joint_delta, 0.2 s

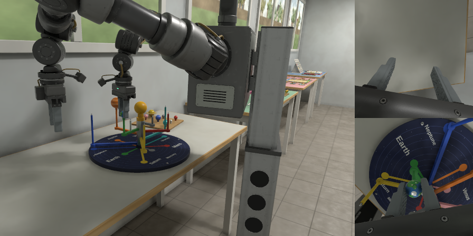R joints 110 -7 -109 101 -66 15 -39, 430 40 190, 1 0 -100, 84 -54 0, 26. L joints 126 48 -131 114 -69 16 -159, 472 371 232, 0 0 -100, -77 64 0, 65. Torso joints 715. Base. Camera -93 995 469, 29 -92 -26, -95 -30 3

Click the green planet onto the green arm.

R504501504502496510501511 L503500501502499501501500 T499 B500500500
